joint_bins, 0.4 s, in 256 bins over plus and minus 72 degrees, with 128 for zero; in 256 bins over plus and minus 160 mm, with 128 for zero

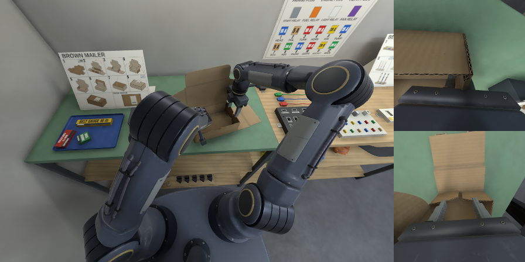R joints 18 35 21 86 -36 64 -85, 519 -279 84, 1 0 -100, -98 -20 -1, 63. L joints -63 59 -31 98 -26 30 73, 478 -47 25, 45 15 -88, -18 98 8, 15. Torso joints 510. Base. Head -9 56. Camera 40 -13 652, 55 -9 -83, -16 -99 0

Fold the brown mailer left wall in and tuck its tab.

128 128 128 128 128 128 128 147 129 127 128 129 129 124 129 77 128 128 128 128 128 128
